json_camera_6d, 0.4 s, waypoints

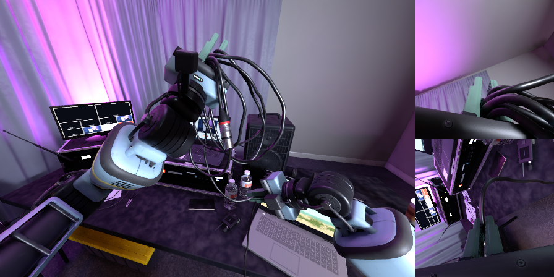R 139 181 468, -55 32 77, 42 90 -8, 5. L 20 -192 303, 41 -87 26, 86 47 20, 11. Head 14 23. Camera 700, 0 -92 -39
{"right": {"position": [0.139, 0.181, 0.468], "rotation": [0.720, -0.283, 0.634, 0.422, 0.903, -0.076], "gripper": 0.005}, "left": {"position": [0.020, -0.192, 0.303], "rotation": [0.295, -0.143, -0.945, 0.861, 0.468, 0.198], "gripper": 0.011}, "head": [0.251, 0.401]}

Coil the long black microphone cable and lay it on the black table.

{"right": {"position": [0.068, 0.232, 0.479], "rotation": [0.806, 0.260, 0.532, -0.124, 0.952, -0.279], "gripper": 0.000}, "left": {"position": [0.020, -0.192, 0.302], "rotation": [0.303, -0.145, -0.942, 0.861, 0.465, 0.205], "gripper": 0.000}, "head": [0.254, 0.401]}
